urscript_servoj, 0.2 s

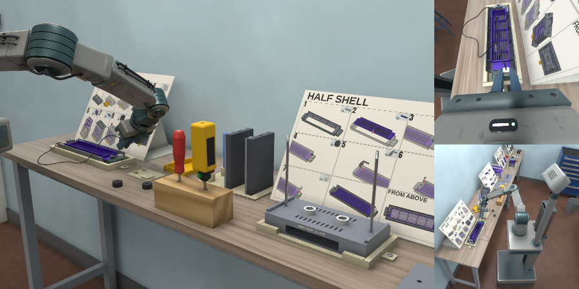R joints -90 -83 -119 90 -28 61 76, 450 -278 70, 22 70 -68, 96 -29 0, 13. Torso joints 590. Base. Camera -664 -1145 442, 87 42 -26, 43 -90 -1
servoj([-1.5766, -1.4566, -2.0767, 1.5694, -0.4880, 1.0727, 1.3253])
rq_move(225)
set_torso([0.590])
set_base([0.000, 0.000, 0.0000])

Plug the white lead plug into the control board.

servoj([-1.5840, -1.4503, -2.0903, 1.5700, -0.4741, 1.0635, 1.3147])
rq_move(255)
set_base([0.000, 0.000, 0.0004])
